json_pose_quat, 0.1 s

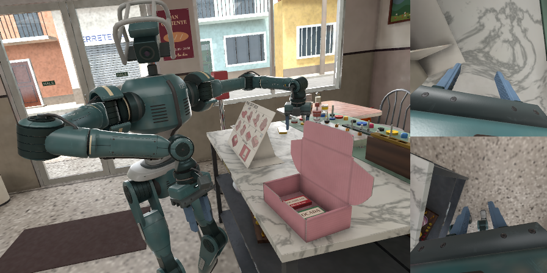R 454 -189 127, 18 3 -98, 3 -100 -2, 41. L 359 526 178, -9 12 -99, 93 35 -4, 73. Base. Camera 881 -513 530, -72 63 -30, 68 72 -11
{"right": {"position": [0.454, -0.189, 0.127], "rotation": [0.012, -0.996, -0.016, -0.088], "gripper": 0.041}, "left": {"position": [0.359, 0.526, 0.178], "rotation": [0.070, -0.568, -0.820, -0.025], "gripper": 0.073}, "base": [0.000, 0.000, 0.000]}

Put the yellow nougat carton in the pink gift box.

{"left": {"position": [0.342, 0.585, 0.154], "rotation": [0.076, -0.527, -0.846, -0.030]}}
